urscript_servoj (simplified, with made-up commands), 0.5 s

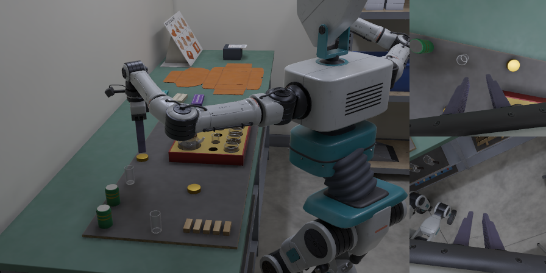R joints 98 70 -72 104 -81 114 22, 405 -377 183, 0 0 -100, 25 -97 0, 24. L joints 103 83 -89 90 -88 104 -108, 395 534 123, 0 0 -100, 91 -41 0, 42. Torso joints 271. Base. Camera -924 1153 802, 76 -50 -41, -56 -82 -3
right: servoj([1.7077, 1.2162, -1.2605, 1.8173, -1.4091, 1.9814, 0.3878])
right: rq_move(208)
left: servoj([1.7985, 1.4572, -1.5499, 1.5652, -1.5427, 1.8147, -1.8811])
left: rq_move(172)
set_torso([0.271])
set_base([0.000, 0.000, 0.0000])

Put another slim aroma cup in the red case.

left: servoj([1.7445, 1.5081, -1.5554, 1.4266, -1.5913, 1.7557, -2.0763])
set_base([0.000, 0.000, -0.0004])
